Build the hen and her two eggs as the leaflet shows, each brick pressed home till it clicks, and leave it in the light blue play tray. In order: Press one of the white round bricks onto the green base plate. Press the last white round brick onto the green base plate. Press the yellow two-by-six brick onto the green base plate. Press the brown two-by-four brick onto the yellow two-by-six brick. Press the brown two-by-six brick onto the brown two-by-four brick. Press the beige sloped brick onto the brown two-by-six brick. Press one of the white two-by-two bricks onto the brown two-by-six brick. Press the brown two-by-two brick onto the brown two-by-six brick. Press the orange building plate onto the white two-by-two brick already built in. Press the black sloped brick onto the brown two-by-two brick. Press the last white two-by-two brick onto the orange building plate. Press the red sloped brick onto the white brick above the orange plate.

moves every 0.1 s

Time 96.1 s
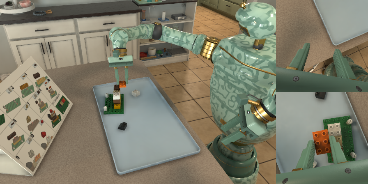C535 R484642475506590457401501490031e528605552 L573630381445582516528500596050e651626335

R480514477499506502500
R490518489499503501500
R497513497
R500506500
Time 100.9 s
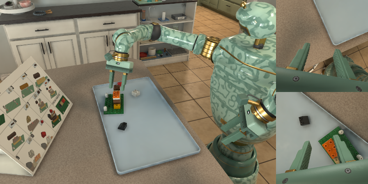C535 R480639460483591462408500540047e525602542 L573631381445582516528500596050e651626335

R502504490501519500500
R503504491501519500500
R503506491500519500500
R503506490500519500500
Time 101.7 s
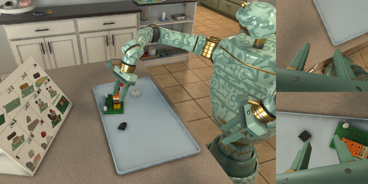C535 R482645451468592478444500583047e522601531 L573631381445582516528500596050e651626335

R503508491500519500500
R503508490501519500500
R503509490501519500500
R502510490500519500500
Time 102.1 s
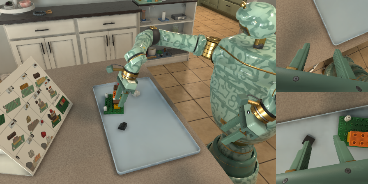C535 R483649447464593489469500595047e521601523 L573631381445582516528500596050e651626335

R503510490500519499500
R503510490500518499500
R503511490500518500500
R503512491500519500500
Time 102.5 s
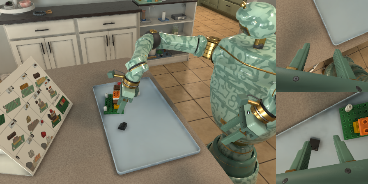C535 R484654442464593498496500600047e521603514 L573631381445582516528500596050e651626335

R503512490500519500500
R503513490500518499500
R503514490500517499500
R503514490500515500500
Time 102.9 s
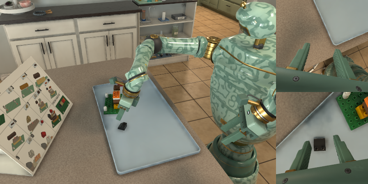C535 R485660438467594508523500597047e522605504 L573631381445582516528500596050e651626335

R503514492500511500500
R502510495499506500500
R501505498
R500501500500501500500
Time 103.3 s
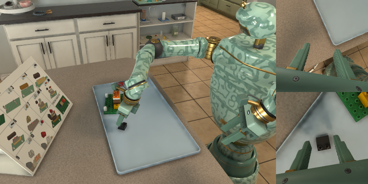C535 R486664436468594511534500594047e522608499 L573631381445582516528500596050e651626335

R500499500
hold
hold
hold
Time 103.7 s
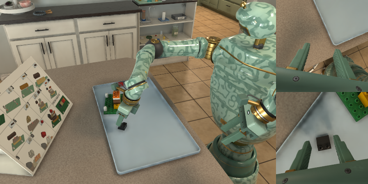C535 R485664436468594512534500594047e523608498 L573631381445582516528500596050e651626335

R502506501500499500500
R502513501
R502518500
R501519500
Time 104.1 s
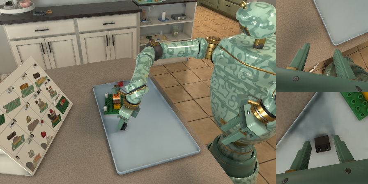C535 R486670436468594512534500594047e522611499 L573631381445582516528500596050e651626335

R501513500
R500506500
R500502500
hold
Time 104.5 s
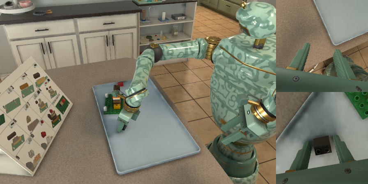C535 R486673436468594512534500594047e522613498 L573631381445582516528500596050e651626335

hold
R501499501500500500460
R501499501500500500460
R501499500500500500464
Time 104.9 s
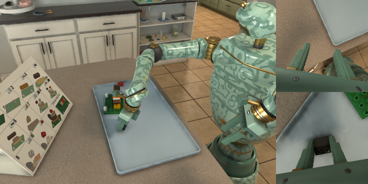C535 R486673436468594512534500594031e522613499 L573631381445582516528500596050e651626335

hold
R500498500
R500488501
R500476502
R500465505500497500500
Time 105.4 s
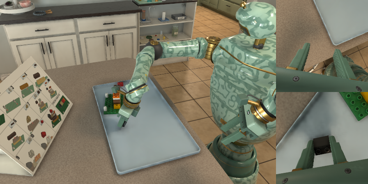C535 R486666436468594511533500594031e522610499 L573631381445582516528500596050e651626335

R499461510500493500500
R498465514500488500500
R497472516500485500500
R497478516500483500500
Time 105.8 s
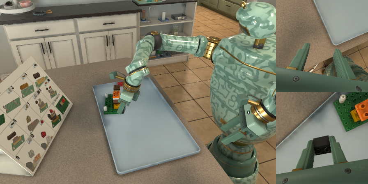C535 R485652442466594505515500599031e522602508 L573631381445582516528500596050e651626335

R498483515500482499500
R498486515500481499500
R497488516500482499500
R497491516500482500500
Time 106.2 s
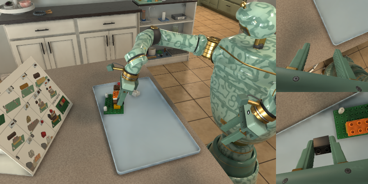C535 R484647448466594496488500599031e521599519 L573631381445582516528500596050e651626335

R498492515500482500500
R498493515500482500500
R498493515500482499500
R498494515500482499500
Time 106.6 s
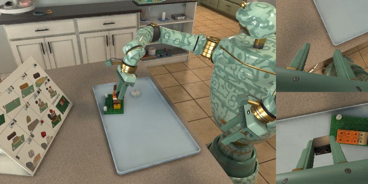C535 R483644455468594486461500592031e522599529 L573631381445582516528500596050e651626335

R498495515500482499500
R498497515500481500500
R498497515500481500500
R498497515500482499500
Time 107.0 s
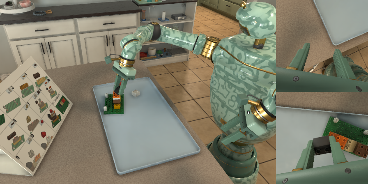C535 R481642461473594478437500578031e524600538 L573631381445582516528500596050e651626335

R498497515500482499500
R498498515500482500500
R498499515500482500500
R498499515500482500500
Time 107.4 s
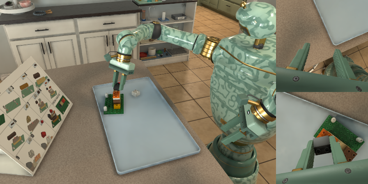C535 R480642467480594472419500558031e526601544 L573631381445582516528500596050e651626335

R498500515500482499500
R498500515500482499500
R498501515500481500500
R498501515500481500500
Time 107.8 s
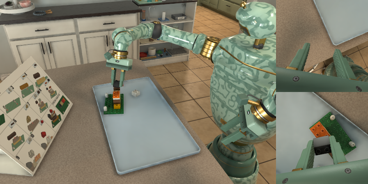C535 R479642473488594468406500534031e527602549 L573631381445582516528500596050e651626335

R498502516500482499500
R498503516500482499500
R498504516500482500500
R498505515500483500500
